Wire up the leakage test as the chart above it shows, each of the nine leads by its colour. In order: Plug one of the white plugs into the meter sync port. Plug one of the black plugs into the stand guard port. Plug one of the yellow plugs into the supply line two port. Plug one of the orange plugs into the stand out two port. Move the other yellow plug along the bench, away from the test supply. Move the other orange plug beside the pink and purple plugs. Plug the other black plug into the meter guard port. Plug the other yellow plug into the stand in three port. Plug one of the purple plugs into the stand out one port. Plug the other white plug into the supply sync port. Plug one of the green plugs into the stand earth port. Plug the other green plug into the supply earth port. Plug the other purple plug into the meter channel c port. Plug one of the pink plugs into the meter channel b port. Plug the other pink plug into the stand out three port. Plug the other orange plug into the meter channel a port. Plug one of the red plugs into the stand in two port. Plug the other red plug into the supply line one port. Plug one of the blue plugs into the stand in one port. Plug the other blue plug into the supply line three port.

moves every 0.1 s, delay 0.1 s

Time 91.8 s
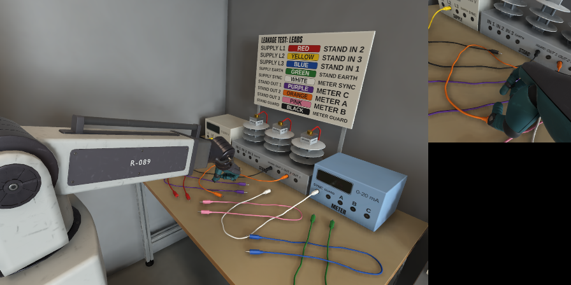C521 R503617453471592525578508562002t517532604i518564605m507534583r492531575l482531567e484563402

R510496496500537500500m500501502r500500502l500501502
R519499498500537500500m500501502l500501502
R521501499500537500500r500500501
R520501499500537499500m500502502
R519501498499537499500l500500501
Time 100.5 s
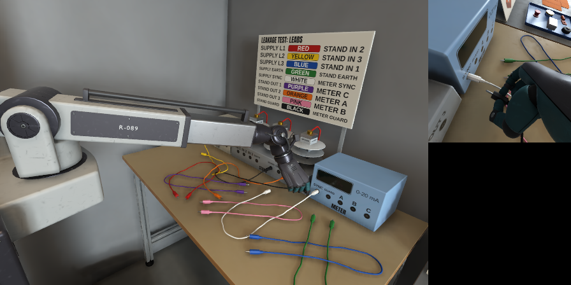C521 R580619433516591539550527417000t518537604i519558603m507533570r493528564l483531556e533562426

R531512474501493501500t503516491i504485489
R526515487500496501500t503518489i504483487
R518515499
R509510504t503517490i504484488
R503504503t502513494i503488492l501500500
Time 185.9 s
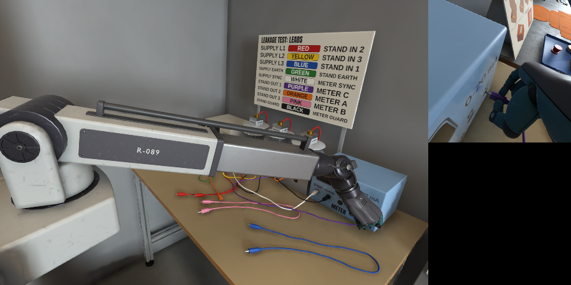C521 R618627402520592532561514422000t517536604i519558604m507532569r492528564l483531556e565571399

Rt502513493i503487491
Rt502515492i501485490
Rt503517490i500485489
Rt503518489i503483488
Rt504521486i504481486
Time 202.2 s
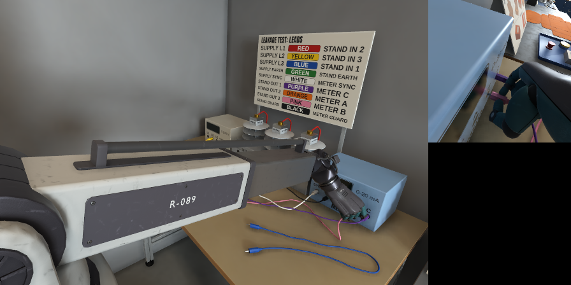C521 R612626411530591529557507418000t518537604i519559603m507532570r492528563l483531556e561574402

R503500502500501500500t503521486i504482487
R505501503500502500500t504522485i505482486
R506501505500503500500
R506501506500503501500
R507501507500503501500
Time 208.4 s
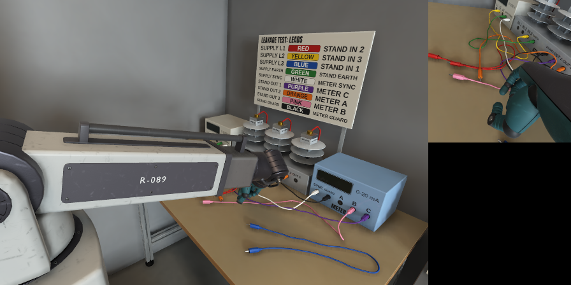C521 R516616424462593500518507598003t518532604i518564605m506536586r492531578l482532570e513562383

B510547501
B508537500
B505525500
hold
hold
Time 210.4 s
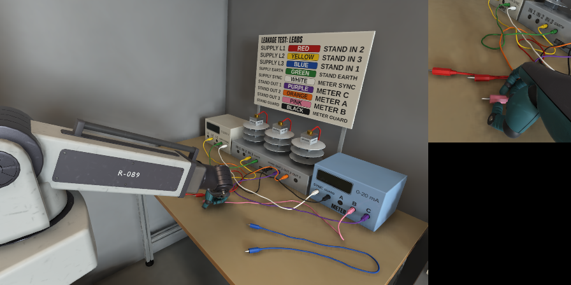C521 R493636438463592509538507592002t518532604i519562603m506536586r492531578l482532570e486578393

hold
Rt500503500i500498501
Rt500505500i500497501
Ri500497501
Rt499501500i499501501
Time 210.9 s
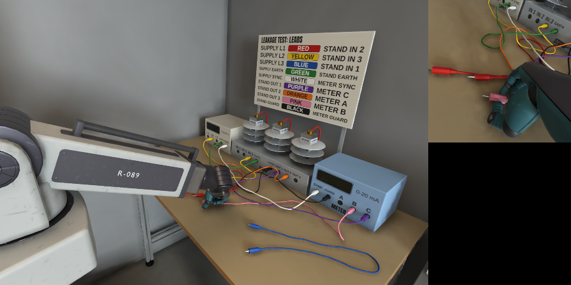C521 R493636437463592509538507592000t518534604i519560603m506536587r492531578l482532570e486578393

Rt500503498i500498499m500500499r500500498l500500499
Rt500507496i501494497m500498496r500499496l501499497
Rt500509496i501492497l501499496
Rm500498496r500499496l502499496
Rt499509496i501492497m500498496r500499496l501500496
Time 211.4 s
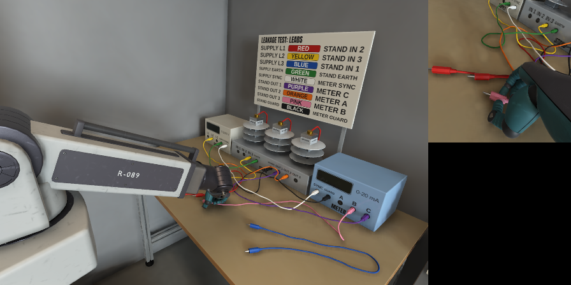C521 R493636437463592509538507592000t519535603i519559602m506534583r492530574l483531565e486578393

Rm500498496r500499496l501500496
Rm500499496r500499496l501499496
Rm500499496r500499496l501500496
Rm500499496r500499496l500500497
R503497502t500514492i502488493m500499496r500499496
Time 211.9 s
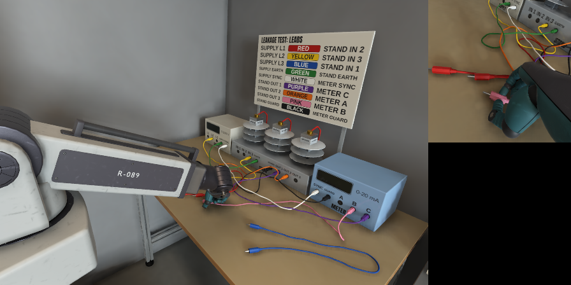C521 R493636437463592509538507592000t519536603i519559603m507532576r492529569l484531559e486578393

R509487505t501517489i504484490m500500496r500500496l500500499
R516475510500502500500t501516490i502486491r500500496l500500499
R522466513500506500500t501513492i500490494m500500497l500500498
R524462513499512501500t501511494i501492497m500500497r500500497
R522461510498519501500t501513492i501491495
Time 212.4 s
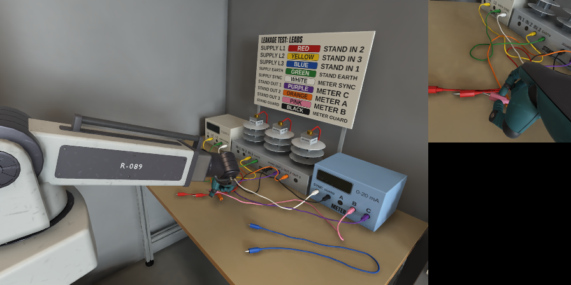C521 R501622442463592511547508588000t518536605i520558603m507532571r492528565l483531556e491567397

R519461507498524501500t502515491i502488493l501500501
R518462506498526501500t502516489i503486491
R520465505498526502500t502518488i503485490
R524469503498526502500t503520486i504484488
R528476501498526502500
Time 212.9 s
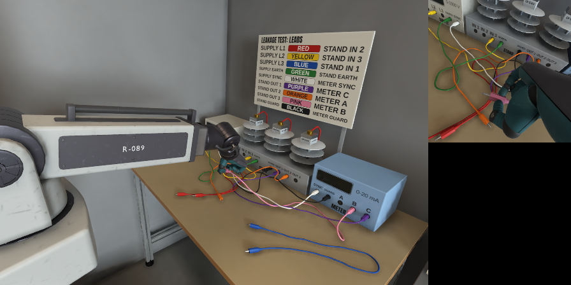C521 R512603446468592523581514557000t518536605i520558603m507532570r492528564l483531556e488550400

R532484499499526502500i503484489l500500501
R535493498499526502500
R536501497498526502500
R534506496498526502500
R533508496499527502500
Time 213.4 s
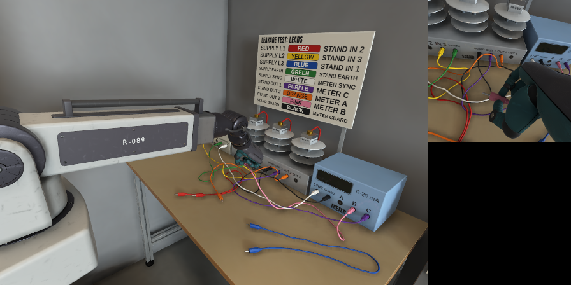C521 R530599445478592533597519513000t518536605i519557603m507532570r492528564l483531556e495546406

R532510496499527502500
R531512497499526503500
R530514499500526503500
R531516502500526503500
R531518505500527503500
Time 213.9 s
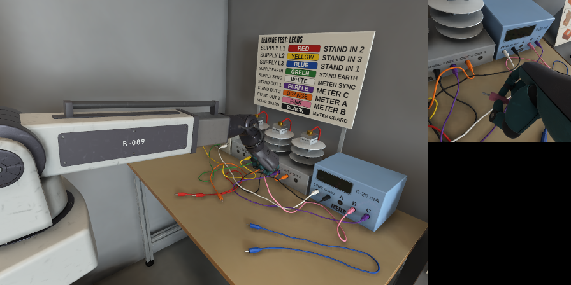C521 R548605444491591541591524465000t518536605i519557603m507532570r492528564l483531556e506551415

R530520507500527502500
R530522509500526502500
R530523510500525503500
R530524511501522502500
R529524512501517501500
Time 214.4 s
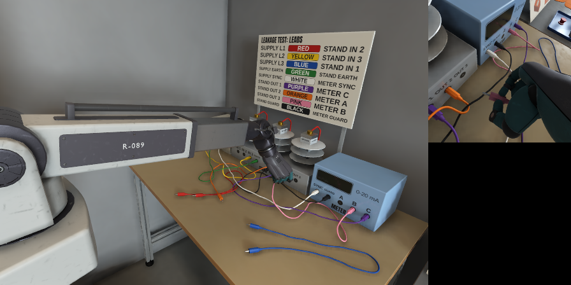C521 R564617449507590542564529429000t518536605i519557603m507532570r492528564l483531556e521560430

R525523511501511501500t503520485i503485490
R517521509500505501500
R510515506
Rt502518487i503487492
Rt502514490i502491495m500500499r500500498l501500500
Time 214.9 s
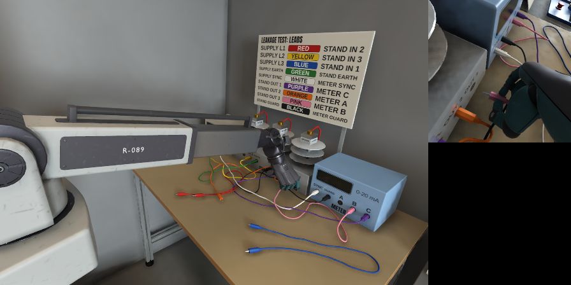C521 R572626453510590542556529423000t518536605i519557603m507532570r492528564l483531556e530568437

Rt501510493i501494497
hold
hold
Rr499501499
hold
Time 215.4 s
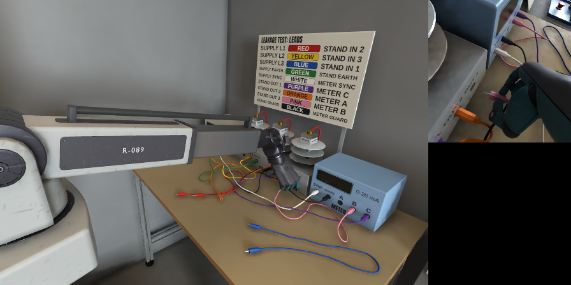C521 R572626453510590542556529423000t519537604i519559604m507532569r492528564l483531556e530568436

R501500501500502499500
R502501502501503499500
R503502503501504499500
R504501503501504498500
R503501503501503498500
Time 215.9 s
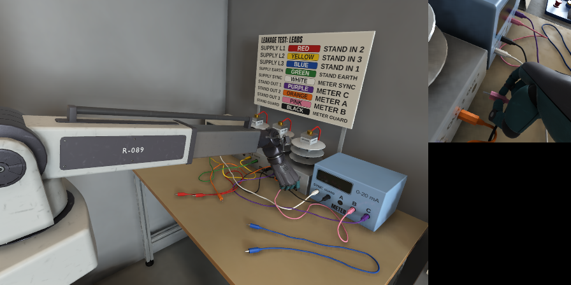C521 R573626454515589542553529420000t519537604i519559604m507532569r492529564l483531556e530569438

R503501502501502499500
R504500502t500509495m500501501l500500501
R505500503500501500500
R505500503
R504500503
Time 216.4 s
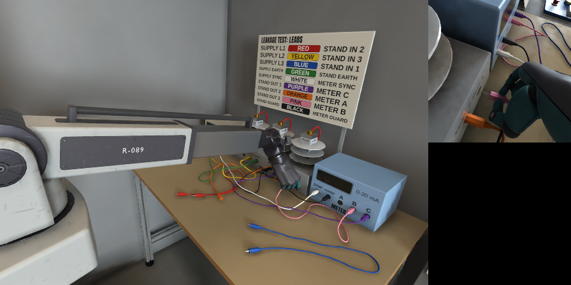C521 R575626456516589543551529419000t518536604i519559604m507533570r492529564l483531556e531569439

R504500503
R505500503
R505500503
R505500503
R504500503t501510495i502490495
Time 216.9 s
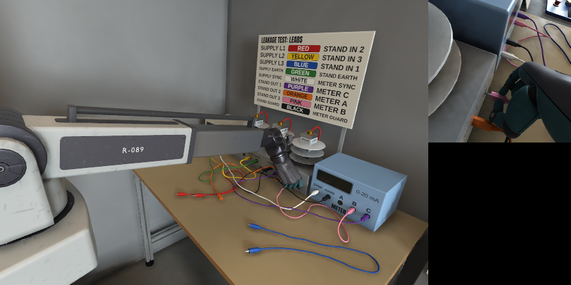C521 R577626457516589543551529419000t518537604i519559604m507533570r492529564l483531556e533569441

Rt502512493i502489493
Rt503513492i503487492
R502500501t503515491i503486491
Rt503517489i503484489
R503500502500501500500t504521486i504481486
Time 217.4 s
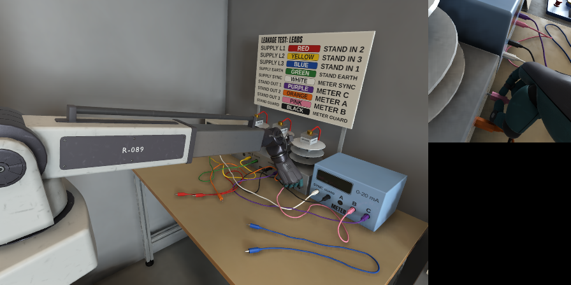C521 R578626458517589543551529419000t517537604i519558603m507533570r492529564l483531556e534569442

R505501504500502500500t504521485i504481486
R506500506500503500500t505522485i504481486
R507500507500503500500
R507501507500503500500
R507501507500503500500
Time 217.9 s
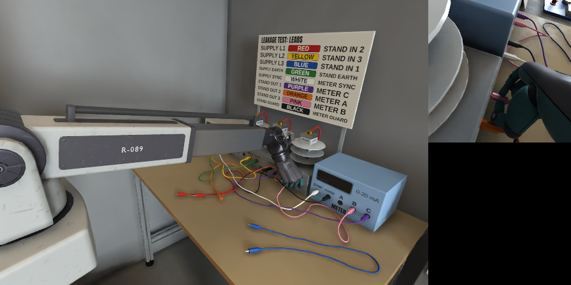C521 R580626459519589542547529417000t516537604i519557602m507533570r492529564l483531556e536569444

R506501507
R506502506500501500500t505522484
R504502504500499500500
R501502502500496501500
R499502500500495501500
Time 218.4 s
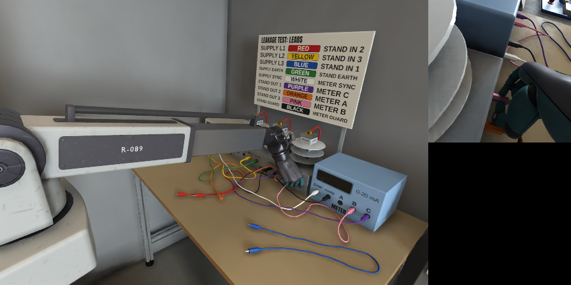C521 R580626459519589542547529417000t515537604i519557602m507533570r492529564l483531556e536569444

R498501499500496500500
R498501499500497500500
hold
hold
R500501501t503517488i503486491r500500499
R501501501500501500500t501506496i501495497
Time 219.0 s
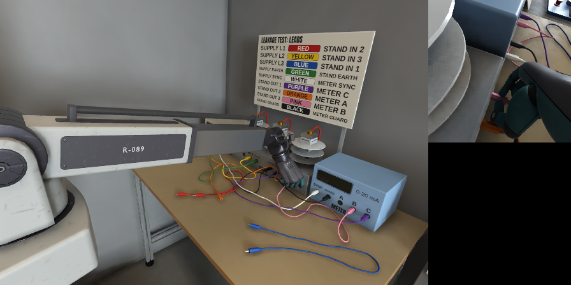C521 R580626459517589543550530419000t516537605i519557602m507533570r492529564l483531556e535569443

Rt500499500i500501500r499500500
R500501501r499500500
Rt500499500r500500499
R500499501t500499499i499500500r500500499
R497491499t500496501i499502501
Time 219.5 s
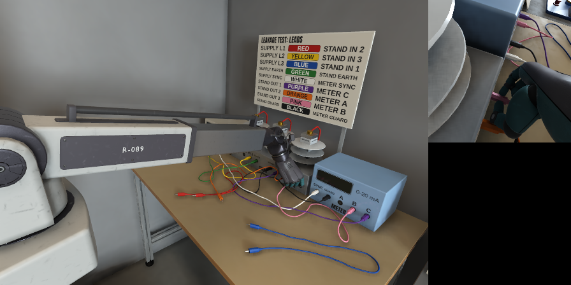C521 R580626459518589543549530418000t516535605i519559603m507533570r492529564l483531556e535569443

R492481495t500495500i499504501
R483476484500501499500t500497500
R474478472499504499500t501500499m500500505r500500503l500500506
R473487457498511499500m500501506l500500505
R477495445497518499500i500500501m500502511r500501509l500501509
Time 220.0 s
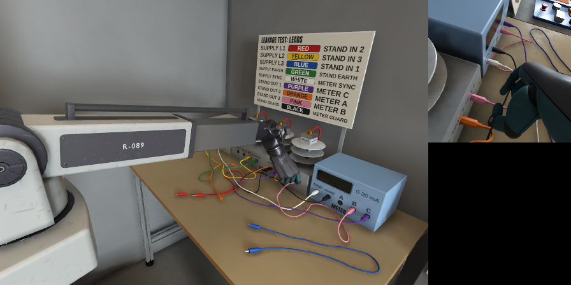C521 R570616447522589540544528414002t517532604i518563604m507533574r492529567l482530560e525560434

R481500439496524499500m500501505l500501505
R483502438495527499500m500501503r500501504l501500506
R484502438495528500500m500501503r500501503l500500505
R485502438494528501500r499501503l500501502
R485501438494528501500m500501503r499501503l500501502
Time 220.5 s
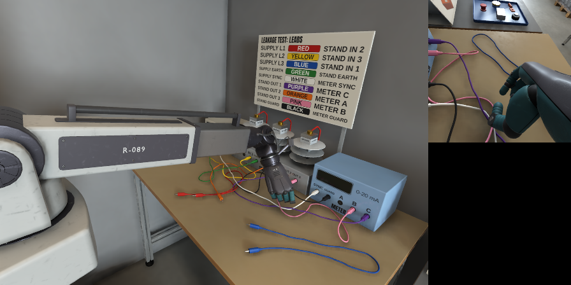C521 R562616417537590522505522403002t517532604i518563605m507535581r492530575l482531568e519561420

R485501438494529501500m500501503l500501502
R485501439494529502500m499501503
R485502439494528503500m499501503l500501502
R486502443495527503500
R488501449496525503500m500501502
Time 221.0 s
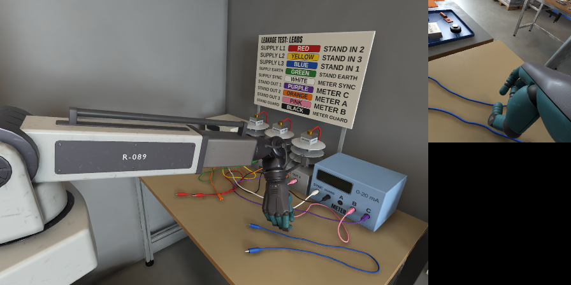C521 R552616380538592491452512413003t517532604i518563605m506536586r491531578l482532570e523562399

R491501460496518502500
R494501472497512502500
R497501485
hold
hold
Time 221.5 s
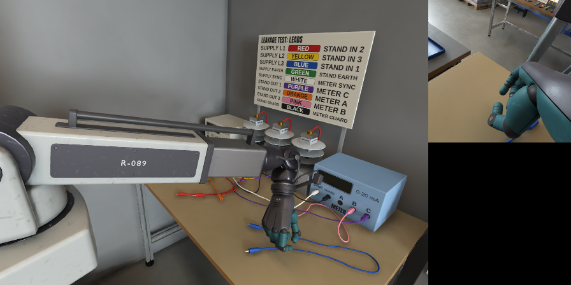C521 R549616367533592481436508424003t517532604i518563605m506537587r491531578l482532570e526563390

hold
hold
B500501500
B502505500
B505513500
B508522500
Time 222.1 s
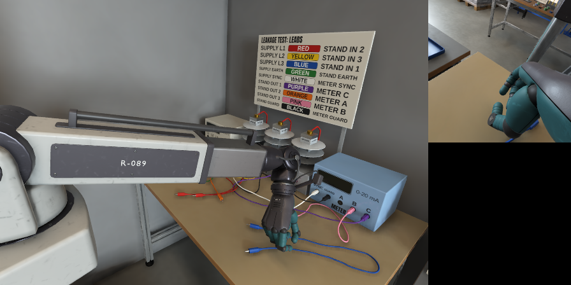C521 R549616368533593481436507424003t517532604i518563605m506537587r491531578l482532570e525563392

B511531500
B514538501
B517545501
B520552500
B522558500
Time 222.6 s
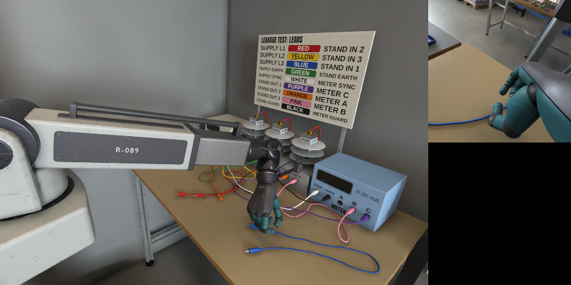C521 R539616387533593481436507424003t517532604i518563605m506537587r491531578l482532570e514563413

B523561500
B524564501
B524565501
B524565500
B523564500
